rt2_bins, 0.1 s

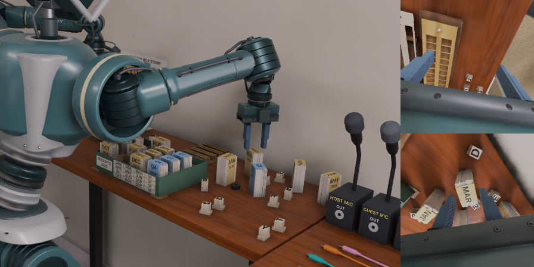R 566 -202 898, 0 -1 -100, 88 -48 0, 43. L 380 309 986, -1 1 -100, -100 0 1, 110. Base. Camera -620 -1021 1377, 72 63 -30, 67 -74 5

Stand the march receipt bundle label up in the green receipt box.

0 128 128 123 128 128 128 157 128 128 128 128 128 128 0 128 128 128
